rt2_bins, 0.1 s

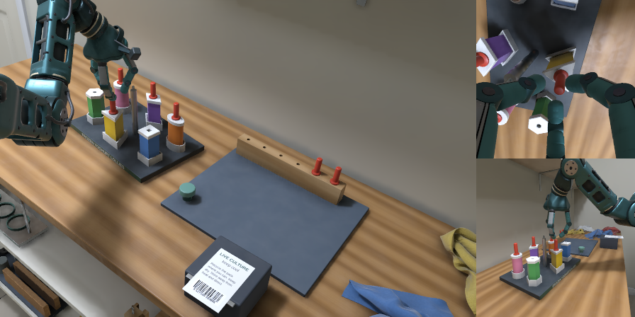R 536 258 173, 10 -5 -99, -89 44 -11, 25, tips 0 -21 153, 18 10 153, -18 10 153. Base. Camera -79 -485 711, 68 41 -61, 58 -81 10

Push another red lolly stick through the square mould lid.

0 136 109 129 128 126 125 210 128 128 128 128 128 128 128 128 128 128 128 128
